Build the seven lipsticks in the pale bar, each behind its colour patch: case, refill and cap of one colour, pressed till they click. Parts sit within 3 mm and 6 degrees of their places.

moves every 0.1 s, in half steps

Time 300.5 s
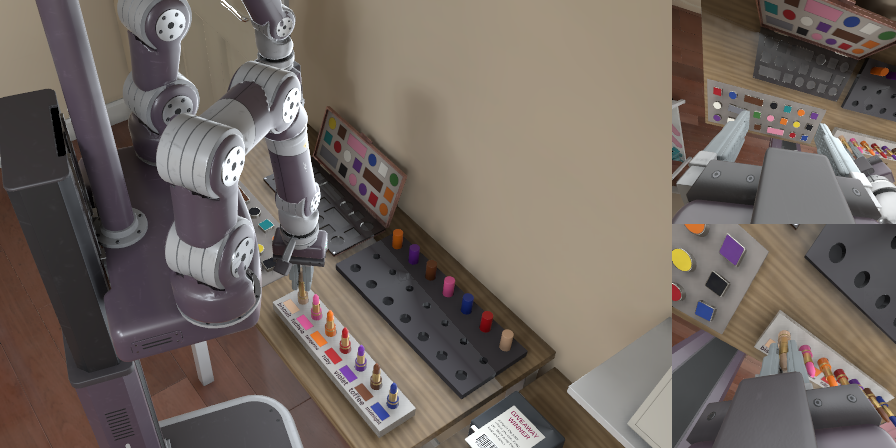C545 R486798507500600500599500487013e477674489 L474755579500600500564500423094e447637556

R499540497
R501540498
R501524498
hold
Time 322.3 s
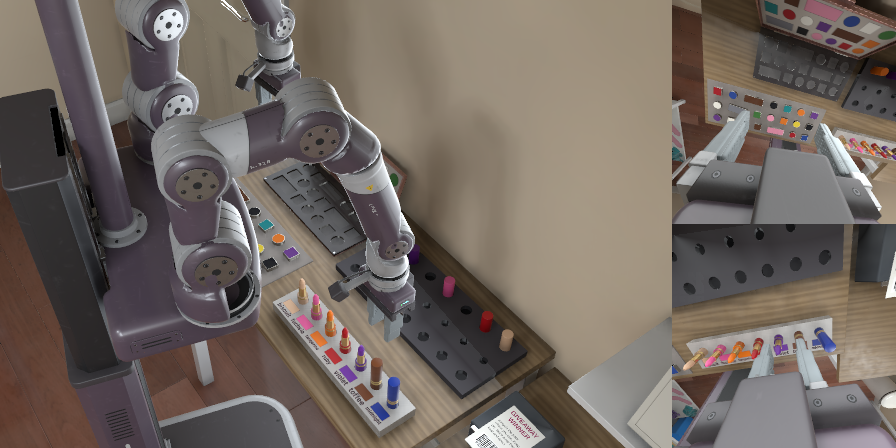C545 R525782471500600499557499418034e495662462 L474755579500600500564500423094e447637556

R529508601
R527518601
R525522600
R526526598502498501500
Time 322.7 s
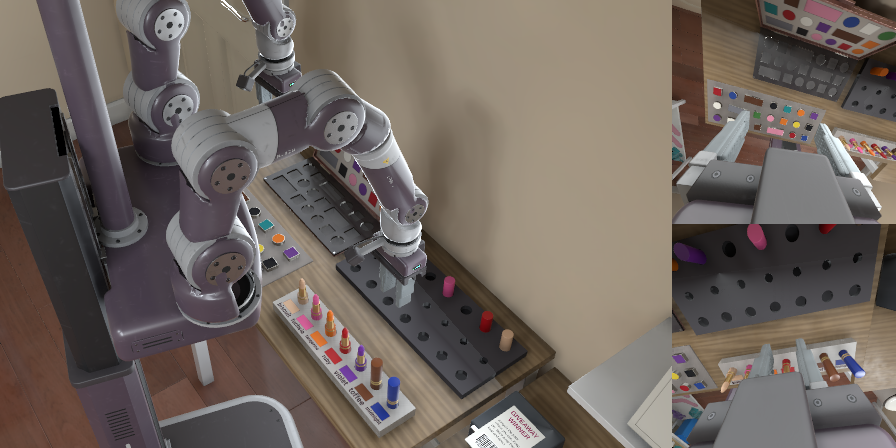C545 R531785492500600499557499418034e500668474 L474755579500600500564500423094e447637556

R526526598
R526528598
R526530598
R526530598
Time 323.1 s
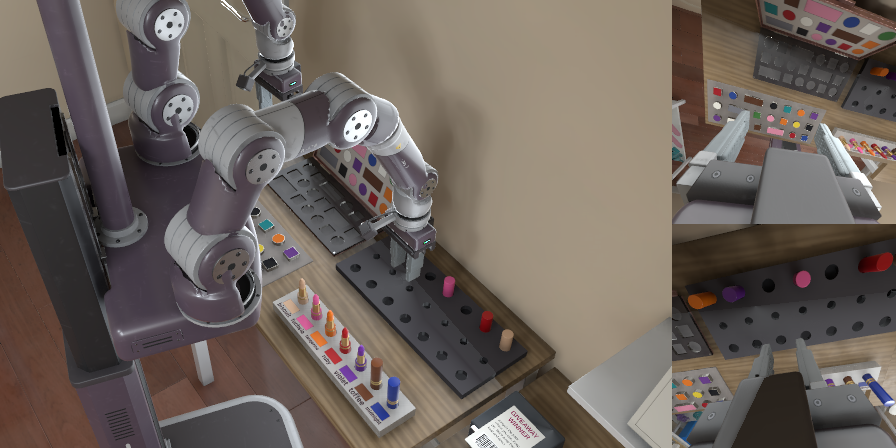C545 R536791513499600499558500419034e504679487 L474755579500600500564500423094e447637556

R525530596
R521526583
R518522569
R514518553
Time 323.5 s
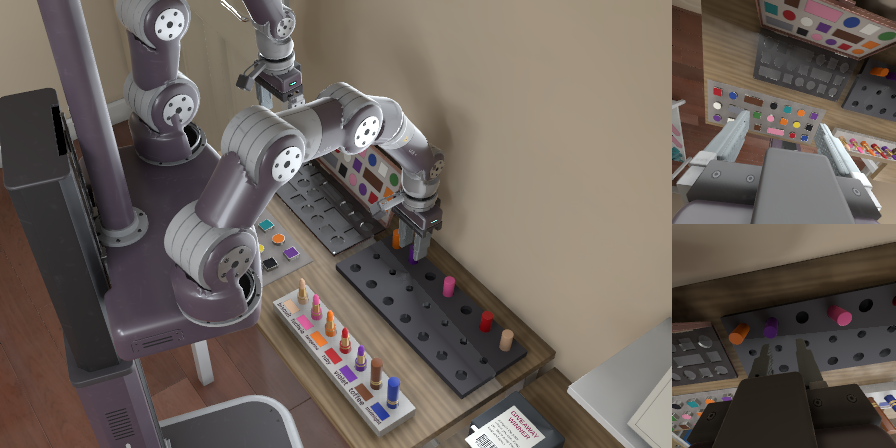C545 R541796531499600499558500419034e507690497 L474755579500600500564500423094e447637556

R510516536
R504510517
R500502504
hold
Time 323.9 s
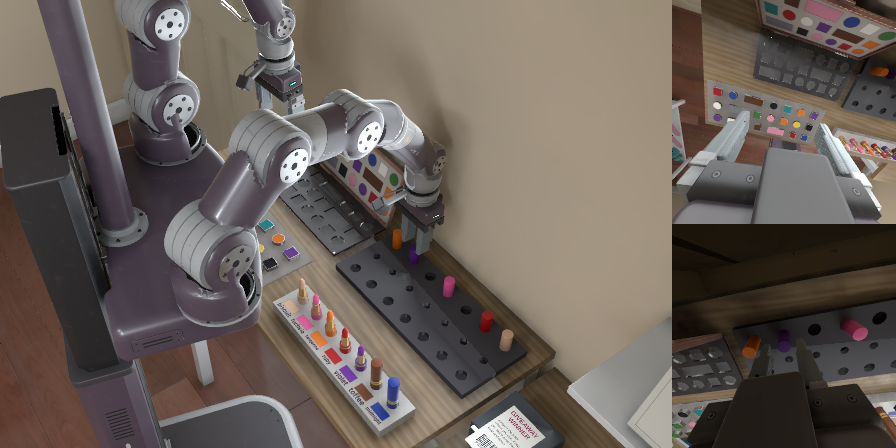C545 R543798536499600500558500419034e507694499 L474755579500600500564500423094e447637556

hold
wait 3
R500498496
hold
hold
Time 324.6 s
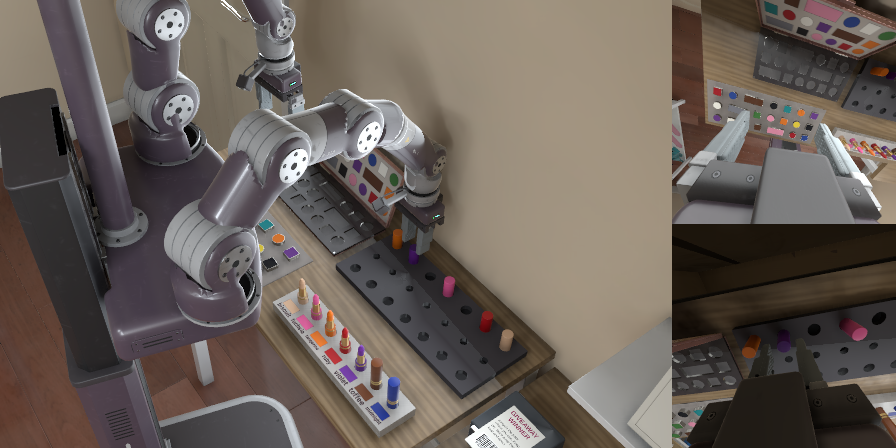C545 R543798535500600500558500419034e507694499 L474755579500600500564500423094e447637556

hold
R496516499
R496532499
R499538497
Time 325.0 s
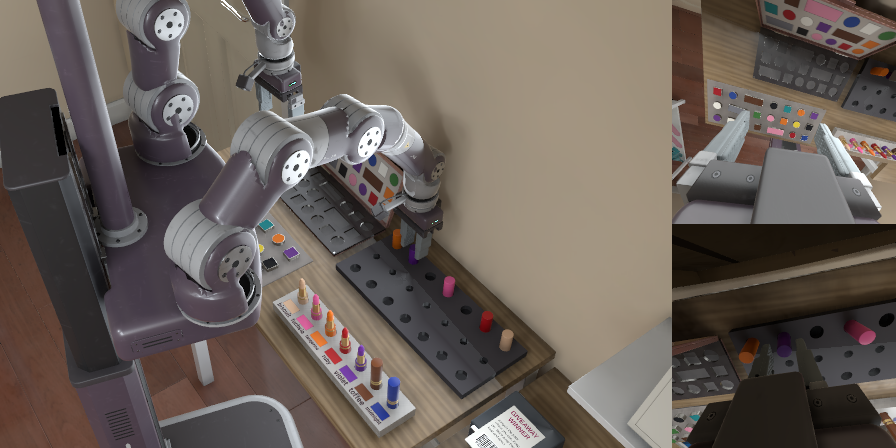C545 R542803535499600500558500419034e508697500 L474755579500600500564500423094e447637556

R501530498
R499518497
hold
hold
R499498497
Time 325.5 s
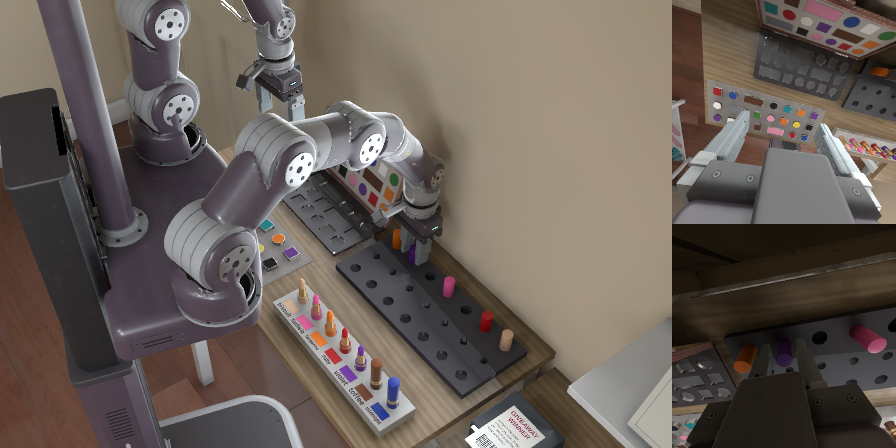C545 R543806535500600500558500419034e508701500 L474755579500600500564500423094e447637556

R499500497501500498466
hold
hold
hold
R499496497
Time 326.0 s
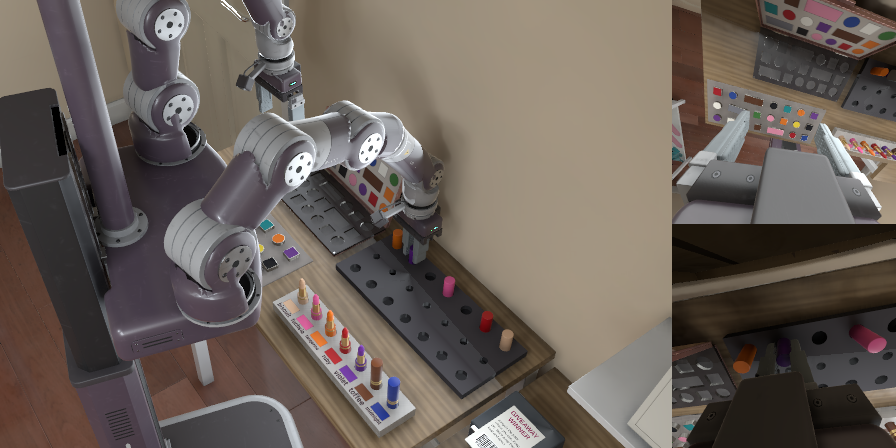C545 R543806535500600500558500419020e508700500 L474755579500600500564500423094e447637556

R499482497
R498466495
R490456477
R479456453
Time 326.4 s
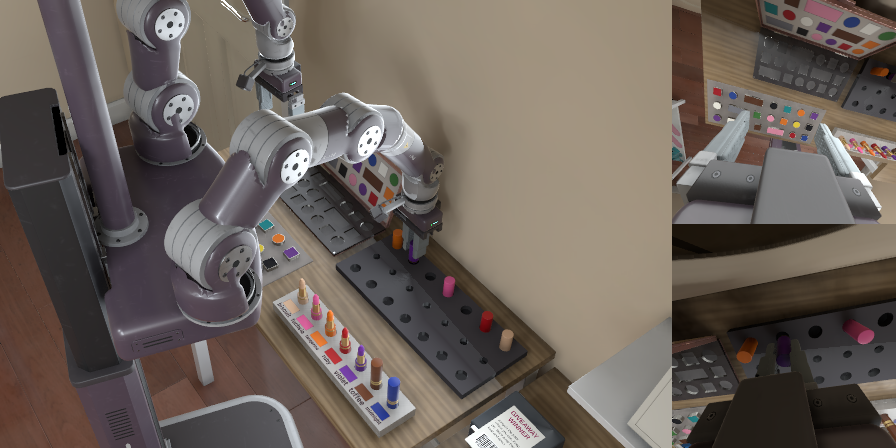C545 R542801534501600501558500419020e507694499 L474755579500600500564500423094e447637556

R468460428
R462464410
R459468400
R458472398
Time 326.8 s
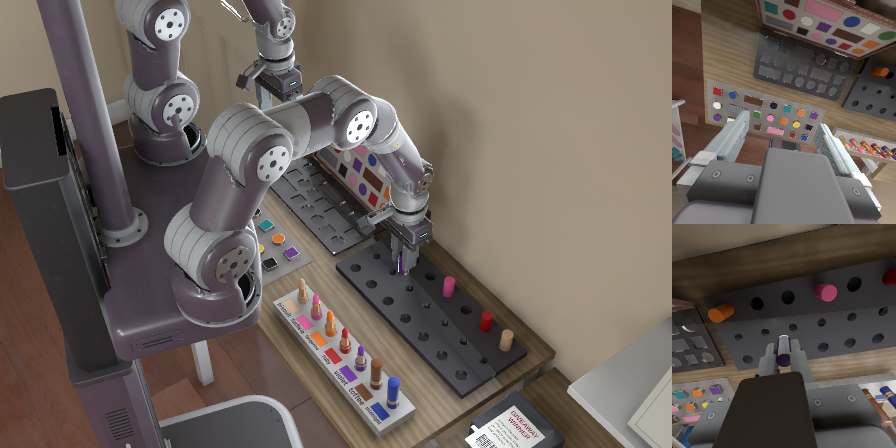C545 R535793517501600501558500419020e503680489 L474755579500600500564500423094e447637556

R456474397e478452442
R456474397e472458440
R458474398497502501500e476458441 Le500500500
R458476398
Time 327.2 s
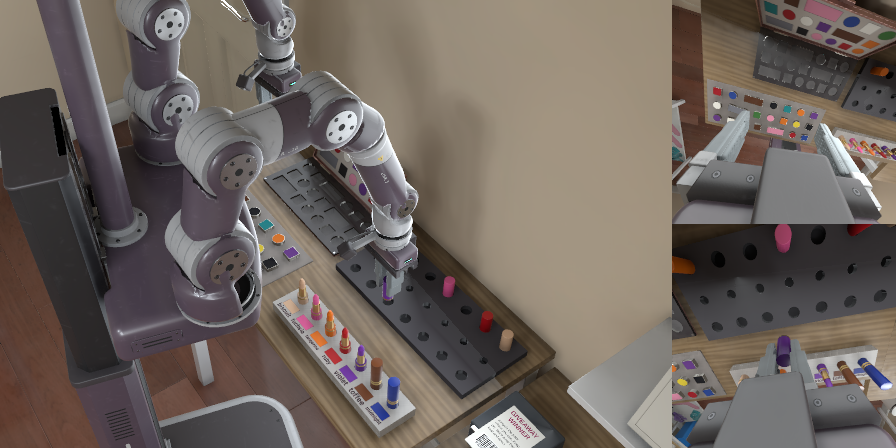C545 R526788496501600501558500418020e498670477 L474755579500600500564500423094e447637556

R456478399
R457478402
R462482410
R467490425
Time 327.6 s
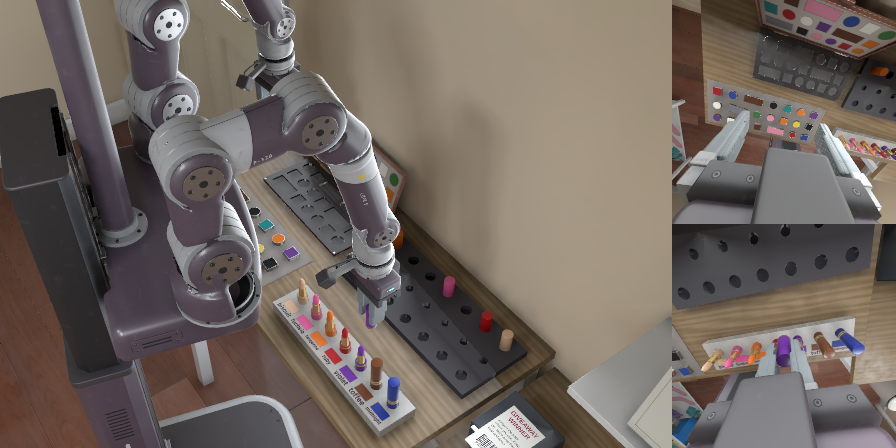C545 R518784476501600501558500418020e493663465 L474755579500600500564500423094e447637556

R475498443e503486475 Le498500499
R483502461
R493502480
hold
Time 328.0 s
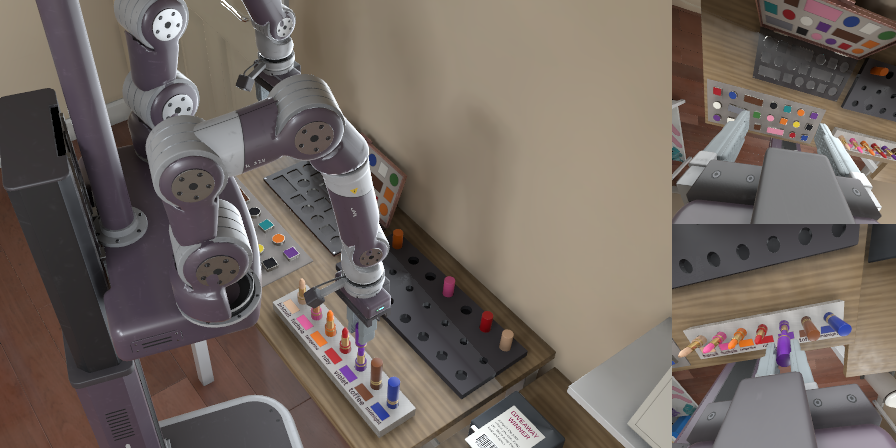C545 R514784467500600500558500418020e493661461 L474755579500600500564500423094e447637556

hold
hold
R498508499
R498518499
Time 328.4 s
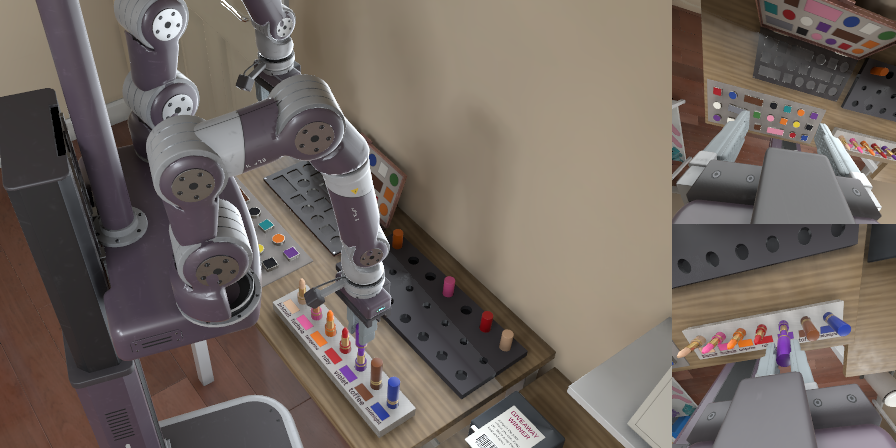C545 R514785467500600500557500418020e494662461 L474755579500600500564500423094e447637556

R498526499
R498528499
R500522500
R498514499
